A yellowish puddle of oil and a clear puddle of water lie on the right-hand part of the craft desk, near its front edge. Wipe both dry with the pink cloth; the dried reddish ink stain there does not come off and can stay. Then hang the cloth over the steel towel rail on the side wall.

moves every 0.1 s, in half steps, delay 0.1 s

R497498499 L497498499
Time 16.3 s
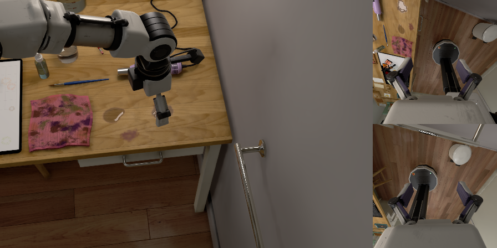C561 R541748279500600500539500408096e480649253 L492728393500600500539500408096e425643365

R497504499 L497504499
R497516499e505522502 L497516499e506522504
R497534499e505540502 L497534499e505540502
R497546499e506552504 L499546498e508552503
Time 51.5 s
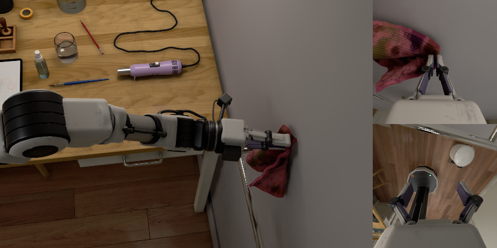C561 R540768279500600500539500408096e480669253 L560730372600507498507400501004e447679350

L499554503500506500500
L498560501500506500500
L498558496500506500500
L498554492500506500500
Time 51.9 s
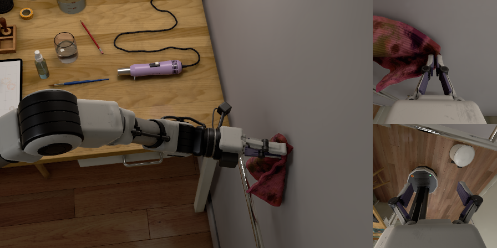C561 R541768279500600500539500408096e480669253 L561742372600507494507400501004e452685354

L498548487500508500500
L499546485500508500500
L499544485500508500500
L499544485498508501500
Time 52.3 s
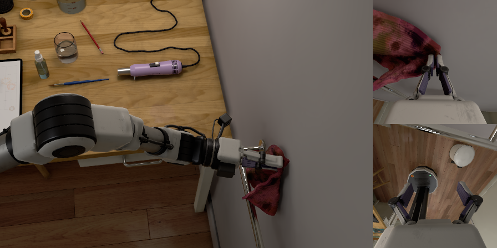C561 R540768279500600500539500408096e479669253 L561752369599508488508400501004e456691356

L498542483498508501500
L498542483500506500500
L498542483500506500500
L497542486500506500500
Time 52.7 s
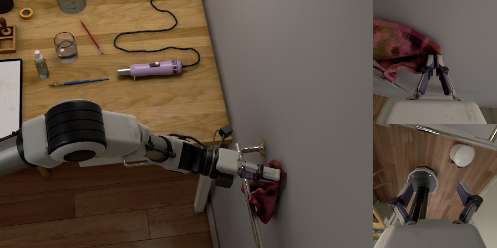C561 R541768279500600500539500408096e479669253 L561760367598508484508400501004e459695356

L496542487498506501500
L492540488498504501500
L488536490498504501500
L488532493
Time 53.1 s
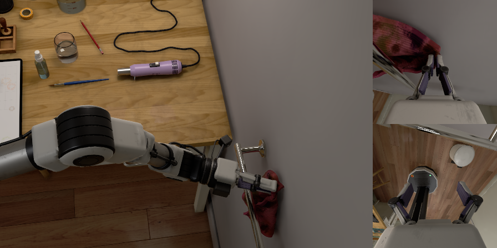C561 R541768279500600500539500408096e479669253 L561771363598509480509400502004e463702357

L489518496501502502500
hold
L497496499500500500500
L498496501
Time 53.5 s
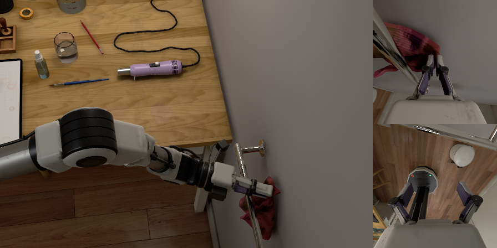C561 R541768279500600500539500408096e479669253 L560773363597510479510401501004e463703358

L498498501
hold
hold
hold
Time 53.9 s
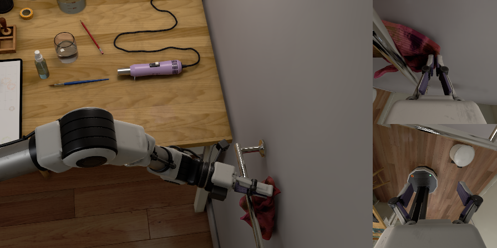C561 R541768279500600500539500408096e479669253 L560773363597510479510401502004e463704358

hold
hold
hold
hold
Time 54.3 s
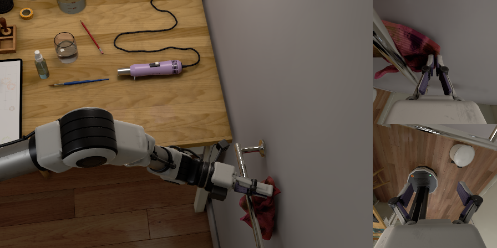C561 R541768279500600500539500408096e479669253 L560773363597510480510401502004e463704358

hold
hold
hold
hold
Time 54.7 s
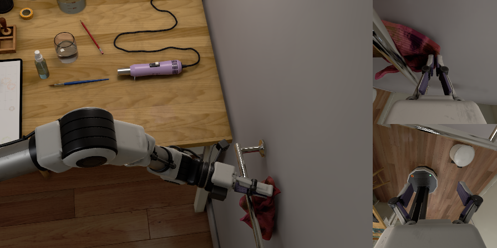C561 R541768279500600500539500408096e479669253 L560773363597510479510401502004e463704358

hold
hold
hold
hold
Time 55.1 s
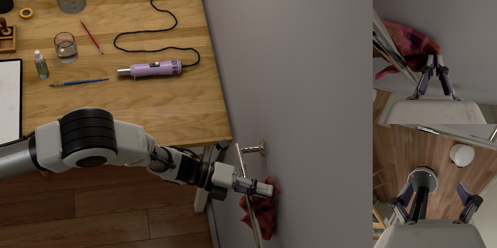C561 R541768279500600500539500408096e479669253 L560773363597510479510401502004e463704358

hold
L479498497
L459498493500500500500
L445498492501500502500
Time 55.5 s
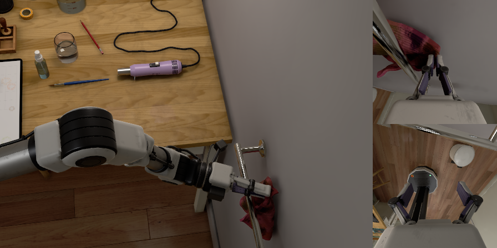C561 R541768279500600500539500408096e479669253 L556773362597510480511401502004e462702357

L437500491499500503500
L437506491
L440514492499502503500
L449530492498502505500
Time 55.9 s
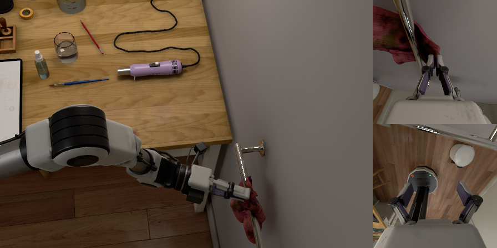C561 R540768279500600500539500408096e480669253 L543775361597512480513401502004e460697355

L459542493499502507500
L476552496500500509500
L491558500498500510500
L504558500498500510500
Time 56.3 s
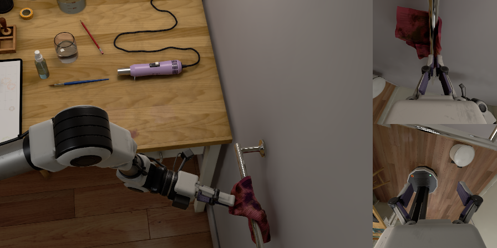C561 R540768279500600500539500408096e480669253 L538785360596517479518402503004e462702357

L510554502500500509500
L511544504499498507500
L508534503498498505500
L503520501
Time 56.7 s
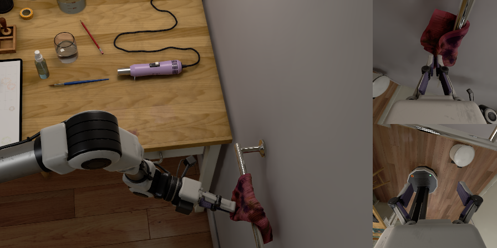C561 R541768279500600500539500408096e479669253 L541795360595522479523403504004e465709359

hold
L497498499
hold
hold
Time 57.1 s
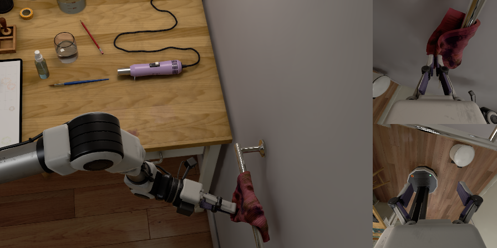C561 R540768279500600500539500408096e479669253 L541796360595522480524403504004e466710359

hold
hold
L497496499
hold
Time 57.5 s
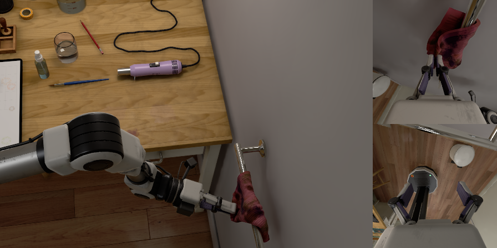C561 R541768279500600500539500408096e480669253 L541796360595522480524403504004e466710359

hold
hold
hold
hold
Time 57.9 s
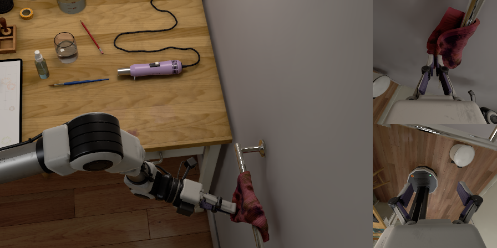C561 R541768279500600500539500408096e480669253 L541796360595522480524403504004e466709359

hold
hold
L498506501
L498514501500502500500
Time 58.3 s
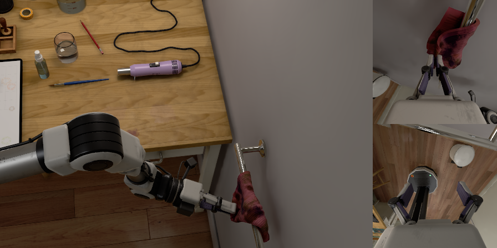C561 R541768279500600500539500408096e480669253 L541796360595522480524403504004e466709359

L498518501
L500518500
L500510500
hold
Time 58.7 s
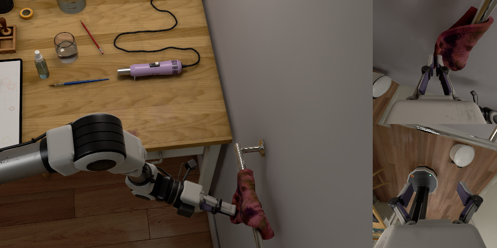C561 R541768279500600500539500408096e480669253 L542800360595522479523403504004e467713360

hold
hold
hold
hold
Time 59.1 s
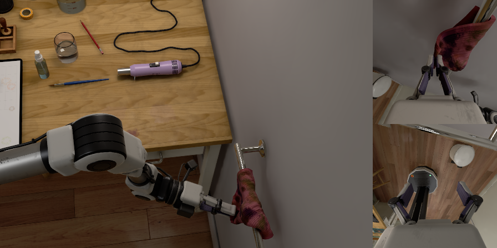C561 R540768279500600500539500408096e479669253 L542800360595522479524403504004e467713360

hold
hold
hold
hold
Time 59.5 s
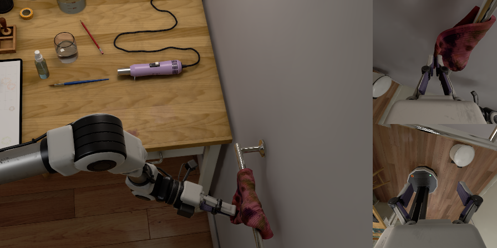C561 R541768279500600500539500408096e480669253 L542800360595522479524403504004e467713360

hold
L496498500501500502522
hold
L494498501
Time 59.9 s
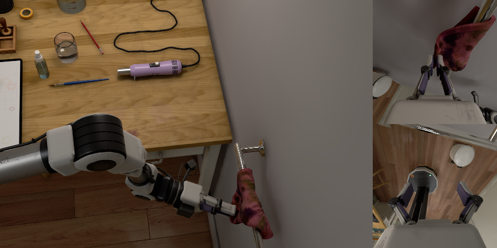C561 R541768279500600500539500408096e480669253 L541800360595523479524403503012e467713360

L492496502
L487494502499500498503
L476492505
L460490509500500500507
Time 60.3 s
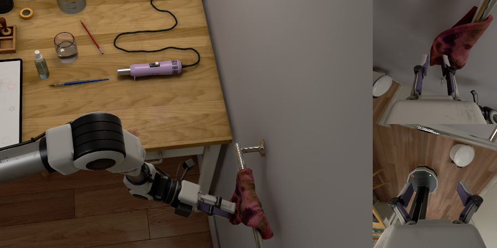C561 R541768279500600500539500408096e480669253 L539799361595523479524403503029e466712361

L440484514
L424480517500502500506
L422480518
L427482518
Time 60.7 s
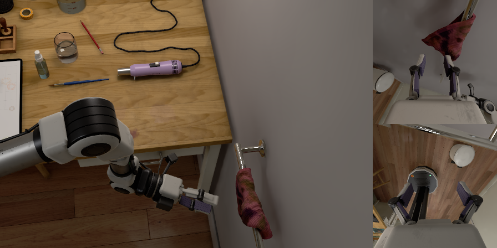C561 R540768279500600500539500408096e480669253 L525796364595523478524403503043e462706368

L440484514500500500503
L455488509
L478494504
hold
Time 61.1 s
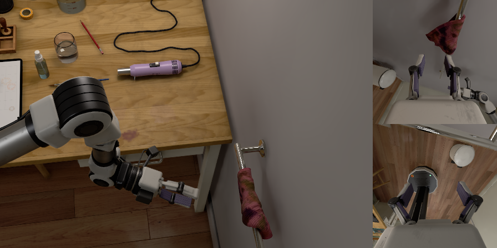C561 R540768279500600500539500408096e480669253 L516794366595523479524403503046e459703374

L497498499
hold
L497498499
hold
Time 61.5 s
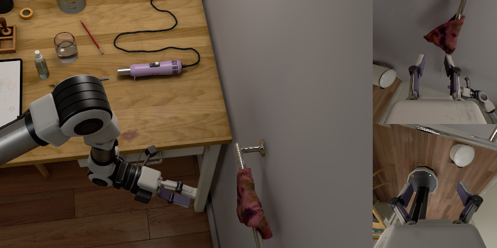C561 R541768279500600500539500408096e480669253 L515794366595523478524403503046e459703374

hold
hold
hold
hold
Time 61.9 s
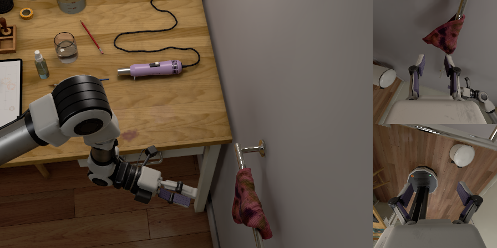C561 R540768279500600500539500408096e480669253 L516794366595523478524403503046e459703374

hold
hold
hold
hold
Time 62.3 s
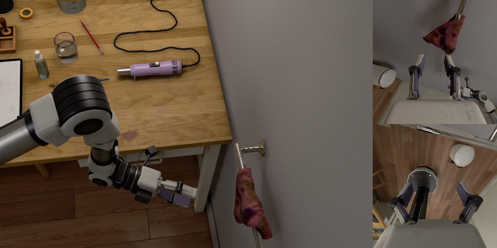C561 R540768279500600500539500408096e480669253 L516794366595523478524403503046e459703374

hold
hold
hold
hold
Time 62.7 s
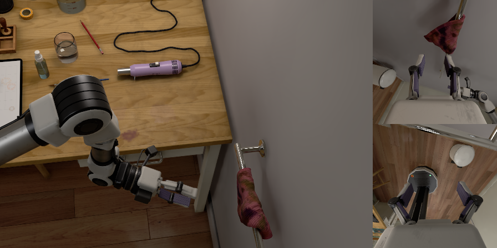C561 R540768279500600500539500408096e480669253 L516794366595523478524403503046e459703374

hold
hold
hold
hold
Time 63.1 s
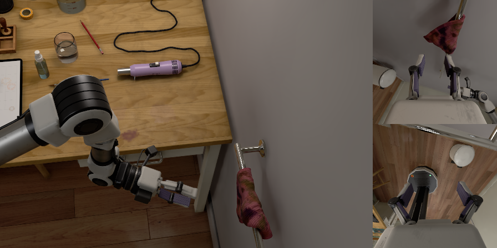C561 R540768279500600500539500408096e480669253 L516794366595523478524403503046e459703374

hold
hold
hold
hold
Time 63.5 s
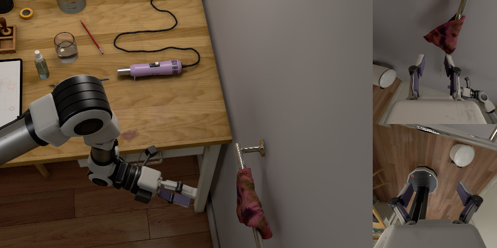C561 R540768279500600500539500408096e480669253 L516794366595523478524403503046e459703374

hold
hold
hold
hold
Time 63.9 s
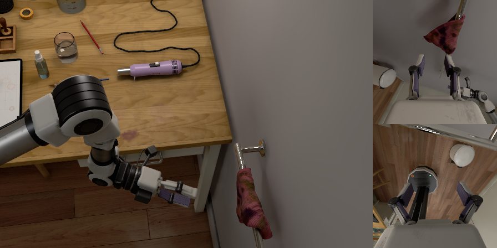C561 R540768279500600500539500408096e480669253 L516794366595523478524403503046e459703374

hold
hold
hold
hold
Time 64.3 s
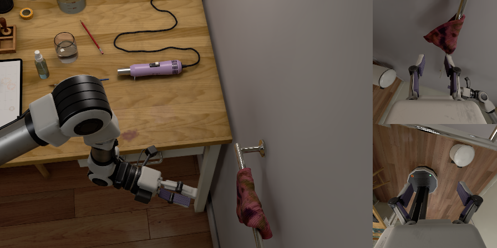C561 R540768279500600500539500408096e480669253 L516794366595523478524403503046e459703374

done
